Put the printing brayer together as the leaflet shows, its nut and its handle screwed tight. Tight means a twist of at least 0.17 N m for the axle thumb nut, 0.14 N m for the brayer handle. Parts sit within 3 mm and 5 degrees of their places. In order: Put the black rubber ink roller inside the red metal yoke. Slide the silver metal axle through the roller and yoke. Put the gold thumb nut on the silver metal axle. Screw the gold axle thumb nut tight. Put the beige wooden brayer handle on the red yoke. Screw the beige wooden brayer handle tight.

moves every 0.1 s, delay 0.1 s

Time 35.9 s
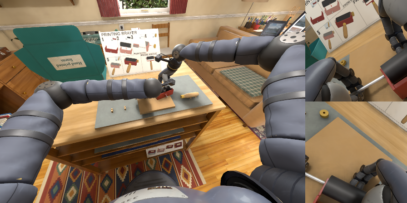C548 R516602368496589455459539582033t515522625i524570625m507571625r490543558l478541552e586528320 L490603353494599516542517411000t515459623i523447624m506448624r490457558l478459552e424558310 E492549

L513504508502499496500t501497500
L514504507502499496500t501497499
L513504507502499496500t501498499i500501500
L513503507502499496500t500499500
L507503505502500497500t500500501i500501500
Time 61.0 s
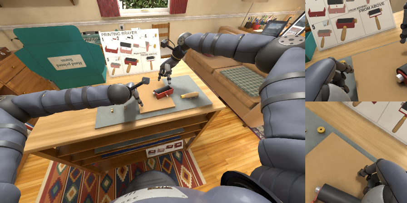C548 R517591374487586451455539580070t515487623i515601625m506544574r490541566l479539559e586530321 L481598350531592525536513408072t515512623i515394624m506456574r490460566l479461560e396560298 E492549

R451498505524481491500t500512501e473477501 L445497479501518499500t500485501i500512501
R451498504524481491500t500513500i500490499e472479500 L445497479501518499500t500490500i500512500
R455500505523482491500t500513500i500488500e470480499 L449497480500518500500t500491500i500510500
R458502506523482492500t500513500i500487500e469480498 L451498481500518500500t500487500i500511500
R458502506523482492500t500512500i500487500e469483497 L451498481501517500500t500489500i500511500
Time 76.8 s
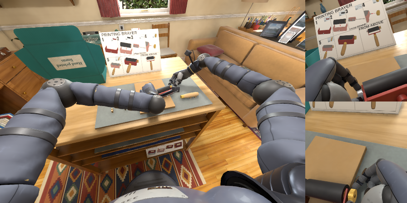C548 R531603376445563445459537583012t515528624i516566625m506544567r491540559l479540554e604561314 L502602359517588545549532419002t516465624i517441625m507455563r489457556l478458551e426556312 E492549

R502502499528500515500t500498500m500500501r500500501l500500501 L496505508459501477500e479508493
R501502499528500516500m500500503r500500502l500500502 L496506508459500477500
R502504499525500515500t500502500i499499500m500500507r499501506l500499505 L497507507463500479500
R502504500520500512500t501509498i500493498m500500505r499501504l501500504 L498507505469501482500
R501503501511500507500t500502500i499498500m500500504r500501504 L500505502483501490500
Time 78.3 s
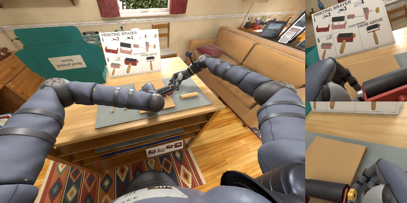C548 R531604376447560440460545580009t515530624i516564625m506544567r490541559l479541554e600560316 L502603359513584553547542422002t516465624i517442624m507455563r489457556l478458551e429556312 E492549

Rt502515496i501486496m500501498l500501498 L500505500509500505500
R499501503499499499500 L500504502
Rt502514496i502487496m500501498r499501499
Rt502512497i502488497
R500502502502501501500t501506498i501494498m500500499 L499503503496500498500
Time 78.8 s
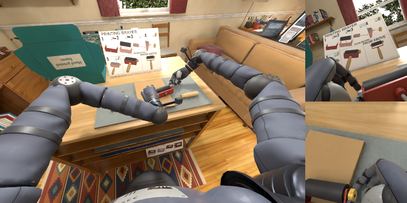C548 R531602376452556433464557574009t515530624i515564625m506545563r490542557l478541551e595558319 L502601359505573568541561432002t516464623i517441625m507455563r489457556l478458551e435555313 E492549

R501502500507502504500t499500500i499500500m500500501r501499501 L499502504490500495500
R502501499514502508500t500499500i500501500 L498502505480500489500
R502500499522501512500t500497500i500502500 L496502507468500483500e469498494
R502501499527500514500i500502500 L495502508461500479500e469498493
R502502498528500515500 L496504509459500478500e474504493
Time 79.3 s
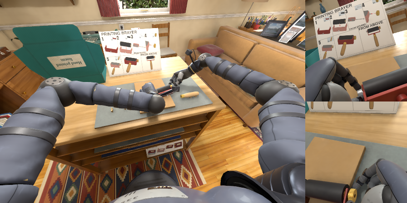C548 R531602375444563446460537584012t515528624i515566625m506545563r491541557l478541551e605560313 L502602359518588545549532419002t516464623i517441625m507455563r489457556l478458551e426555312 E492549

R502503498528500515500i500501500 L496505508459500477500e481509494
R502502499528500515500 L496506508459500477500
R502504499525500514500t500501500i500498499m500499511r499499509l500498508 L497507507463501478500
R502504500521500511500t501506499i501493498m500499509r499499508 L498506505470501482500
R501503501512500506500t500500501i500499500m500500508r499500507 L500505502483500490500
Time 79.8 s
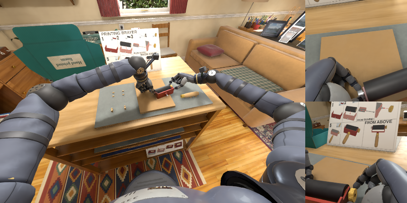C548 R531601375426565480458479588014t515527624i515567625m507544566r491540559l479541553e618571298 L501601360554581479545451425002t517465623i517441625m507455563r489457556l478458551e419560309 E492549

R500502502499500500500t501505499i501495499m500500502r500501501 L502503500500500500500
R498501503487500495500t501511497i502489497m500500497r500500497l501500498 L503501497517501510500
R497501504477500489500t501515496i502485496r500500497e497471514 L503501496530500518500
R498502505472500486500t501514496r500500497e491469520 L504502495537500521500
R499502505471500485500t502515496m500500497r500500497l501501498e485472523 L504503494539500522500
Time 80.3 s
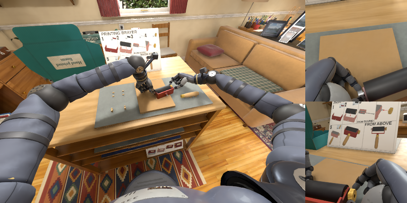C548 R531601375429565475457487590009t515530624i516564624m507544570r490540563l479539557e617569300 L501601360549586488548462421002t517465623i517442625m507455563r489457556l478458551e418558309 E492549

R498503506471500484500i502486496m500500497l501501498 L504505494539500522500
R498503506472500484500m500500497r500500497l500500498 L505506495539500523500e530492508
R498503506475500486500m500500497r500501497l500500498 L504507496536500521500
R499503505479500489500t502512497i501489497m500500497l500500498 L503507497530500517500
R499502503488500494500t501506499i501494499m500500499r500500499l500500499 L501505500517500509500e520499503
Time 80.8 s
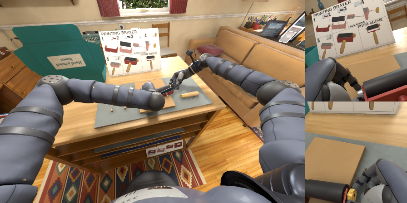C548 R531601375446561441462545581009t515530624i516564625m507544566r490540559l479540554e602559315 L502601359512584553546543422002t517465623i517441625m507455563r489457556l478458551e429553312 E492549

R500501502501500500500t499500500i500499500m500500502r500499502l500500501 L500504503499500499500e501495501
R501501501513499506500t500499500i500501500m500500502e525500483 L498502505482500490500t501488496i502516493e483497498
R501501499522499511500t500498500i500502500 L496501507469500484500
R501501499527500514500 L496502509462500479500e469500493
R502503498528500515500 L496504508459500477500
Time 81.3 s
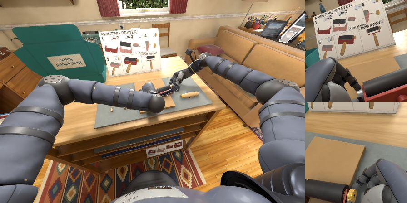C548 R531601375444563446460537584012t515528624i515566625m507544566r490540560l478540554e605560313 L502601359517588545549532419002t516465623i516442624m507455563r489457556l478458551e426553312 E492549

R502502498529500515500 L496505508459500477500
R501502499529500515500 L496506507459500477500
R502503499526500514500t501502500m499500508r500500506l501499505 L498506506463501479500t501486496i502514495
R502503499521500512500t501507499i500495499m499500507r500500505l501499504 L499506505470501482500
R501503500511500507500t501513497i501489497m500500502r500501501l500500501 L500504502483501490500
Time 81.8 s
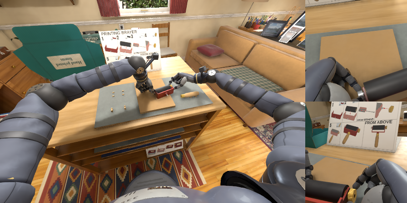C548 R531601375427565481458479588013t515528624i516567625m507543568r490540562l479540556e618571298 L501601360554581479545451426002t516466624i516442624m507455563r489457556l478458551e419559309 E492549

R500502502499500500500t501517495i502484495m500500497r500500497l500500497e505493497 L501502500501500500500e496495498
R499501503487500494500t501515495r500500497 L502501498517500510500e492485499
R498501504478500489500t501515495m500500497r500500497l501501498 L503500496530500518500
R498502505473501486500m500500497r500500497l501501498 L504501495537500522500
R499502506471501485500m500500497l501501498 L504503494539500523500
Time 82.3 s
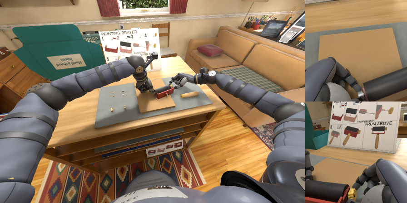C548 R531601375429566475457487589008t514531624i516565625m506543569r490540561l479539555e617568300 L501601360549586488547461421003t516466624i516443624m507455563r489457556l478458551e418557309 E492549

R499502506471500485500t503515496m500500497r500501497l500500498 L504505495540500523500
R498503507471500485500 L504506496540500522500e530491508
R498503506474500486500m500500497l500501498e473480524 L503507496536500520500e534495508
R499503505479500488500t502510497i501491498m500501498r499501498 L502507498530500517500e534499506
R499502504488499493500t501505499i500495499m500500499r500500499 L501506500517500510500
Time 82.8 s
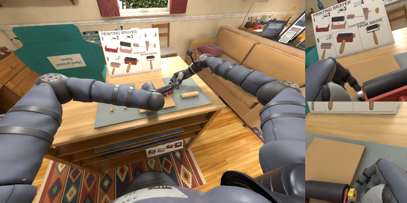C548 R531601375446560441462545581008t515531624i516565624m506543565r490541558l479540552e602558315 L502601359513584553546542422003t516466624i516442624m507455563r489457556l478458551e429552312 E492549

R500502502501499500500t499500500i500499500m500500502r500500501l500499501 L499504503499499500500
R500501501513500507500t500499500i500501500l500499501 L497503506482499490500
R501501499522500511500t500498500i500502500 L496502508469499483500e469498495
R501502499527500514500 L495503509462500480500e468499493
R502502499529500515500 L495504509460500478500e470505492
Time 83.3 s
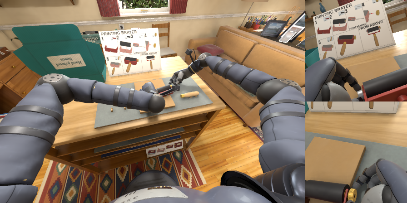C548 R531601375444563446461537584011t515529624i515567625m506544565r490541558l478540552e605559313 L502601359518588545549532419002t516466624i516442624m507455563r489457556l478458551e427552312 E492549

R502502499528500515500i500499500 L495505509459500477500e478511493
R501502499528500515500t500497500m500500501r500499501l500500501 L496506508459500477500e487515495
R501504499526500514500t501502500i500497501m500500509r500499508l500499507 L497507507463500479500e496514498
R502504499521500512500t501501500i500501500 L498506506470501482500
R501503501511500507500t501507499i500497499m500500505r500500505 L500505503483501490500
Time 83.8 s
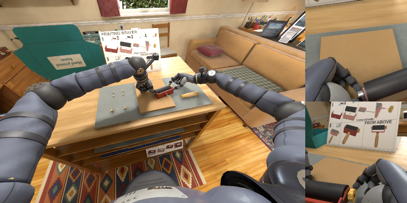C548 R531601375426565481458478588013t514527624i515566625m506543568r490540560l478540554e618570298 L501601360554582480545451426002t516466624i516442624m507455563r489457556l478458551e418558309 E492549

R500502502499500500500t501512497i501490497m500500498r500501498l501500499 L501503500500500500500
R498501503487500494500t501514496i501488497r500500497 L502501498517500510500
R498501504478500489500t501510497i501491498m500500497r500500497l501501497 L503501496530500518500
R498502505473500486500t502512497i502490498m500500497r500500497l501500498 L504501495537500522500
R498502506471500485500t502513497i502488497m500500497l500500498 L504503495539500522500
